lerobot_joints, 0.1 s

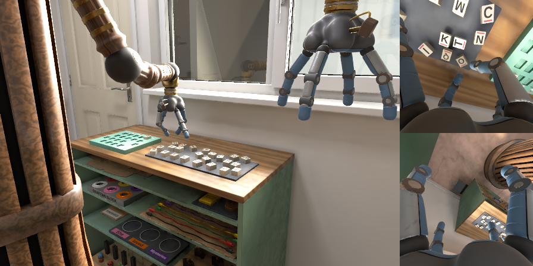R joints 87 87 -121 132 66 -70 -40, 416 -417 320, 0 0 -100, 0 100 0, 195, tips 0 -110 179, 109 0 179, 0 109 179, -109 0 179. L joints -47 24 83 87 -24 -90 -48, 586 358 80, 0 0 -100, -98 22 0, 31, tips 0 25 179, 146 0 157, 0 -26 179, -146 0 158. Torso joints 621. Base. Camera -180 -648 419, 66 70 -26, 73 -69 -1
{"right_j1.pos": 87.0, "right_j2.pos": 86.8, "right_j3.pos": -120.9, "right_j4.pos": 131.9, "right_j5.pos": 65.8, "right_j6.pos": -69.8, "right_j7.pos": -39.8, "right_grip.pos": 100, "right_thumb_x.pos": 0.0, "right_thumb_y.pos": -109.6, "right_thumb_z.pos": 178.9, "right_index_x.pos": 109.4, "right_index_y.pos": 0.0, "right_index_z.pos": 179.0, "right_middle_x.pos": 0.0, "right_middle_y.pos": 109.4, "right_middle_z.pos": 179.0, "right_ring_x.pos": -109.4, "right_ring_y.pos": 0.0, "right_ring_z.pos": 179.0, "left_j1.pos": -47.0, "left_j2.pos": 23.9, "left_j3.pos": 83.1, "left_j4.pos": 87.0, "left_j5.pos": -23.7, "left_j6.pos": -89.9, "left_j7.pos": -47.9, "left_grip.pos": 16, "left_thumb_x.pos": 0.0, "left_thumb_y.pos": 25.3, "left_thumb_z.pos": 178.6, "left_index_x.pos": 146.1, "left_index_y.pos": 0.0, "left_index_z.pos": 157.3, "left_middle_x.pos": 0.4, "left_middle_y.pos": -25.8, "left_middle_z.pos": 178.6, "left_ring_x.pos": -145.6, "left_ring_y.pos": 0.0, "left_ring_z.pos": 157.6, "t1.pos": 620.9, "forward.pos": 0.0, "left.pos": 0.0, "turn_left.pos": 0.0}

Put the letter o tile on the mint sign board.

{"right_j1.pos": 87.0, "right_j2.pos": 86.8, "right_j3.pos": -121.0, "right_j4.pos": 131.9, "right_j5.pos": 65.7, "right_j6.pos": -69.8, "right_j7.pos": -39.8, "right_grip.pos": 100, "right_thumb_x.pos": 0.0, "right_thumb_y.pos": -109.6, "right_thumb_z.pos": 178.9, "right_index_x.pos": 109.4, "right_index_y.pos": 0.0, "right_index_z.pos": 179.0, "right_middle_x.pos": 0.0, "right_middle_y.pos": 109.4, "right_middle_z.pos": 179.0, "right_ring_x.pos": -109.4, "right_ring_y.pos": 0.0, "right_ring_z.pos": 179.0, "left_j1.pos": -46.9, "left_j2.pos": 21.6, "left_j3.pos": 79.9, "left_j4.pos": 85.7, "left_j5.pos": -21.1, "left_j6.pos": -89.5, "left_j7.pos": -57.4, "left_grip.pos": 16, "left_thumb_x.pos": 0.0, "left_thumb_y.pos": 25.7, "left_thumb_z.pos": 178.6, "left_index_x.pos": 146.2, "left_index_y.pos": 0.0, "left_index_z.pos": 157.3, "left_middle_x.pos": 0.4, "left_middle_y.pos": -25.8, "left_middle_z.pos": 178.6, "left_ring_x.pos": -145.7, "left_ring_y.pos": 0.0, "left_ring_z.pos": 157.6, "t1.pos": 621.5, "forward.pos": -0.1, "left.pos": -0.1, "turn_left.pos": 0.0}
